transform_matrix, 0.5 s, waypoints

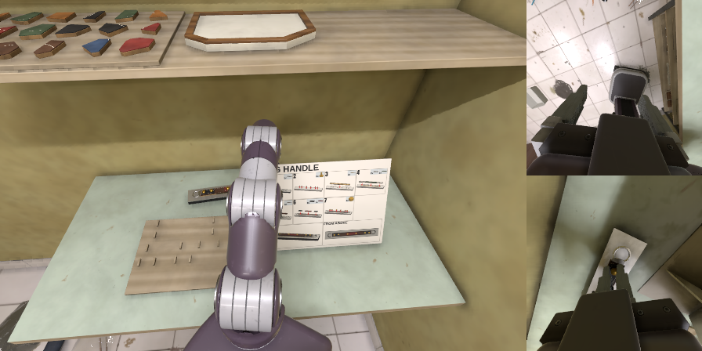R 260 -674 43, 1 0 -100, -95 32 -1, 12. L 380 218 182, 0 0 -100, 0 -100 0, 94. Base. Head -64 47. Camera -24 -72 786, 30 -62 -73, -90 -44 0
right matrix: -0.320 -0.947 0.007 0.260 -0.947 0.320 0.001 -0.674 -0.004 -0.007 -1.000 0.043; gripper: 0.012
left matrix: 1.000 0.000 -0.001 0.380 0.000 -1.000 0.000 0.218 -0.001 0.000 -1.000 0.182; gripper: 0.094
base: 0.000 0.000 0.000
head: -1.114 0.815

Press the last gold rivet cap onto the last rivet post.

right matrix: -0.320 -0.947 0.007 0.260 -0.947 0.320 0.002 -0.674 -0.004 -0.006 -1.000 0.040; gripper: 0.027
left matrix: 1.000 0.000 -0.001 0.381 0.000 -1.000 0.000 0.217 -0.001 0.000 -1.000 0.182
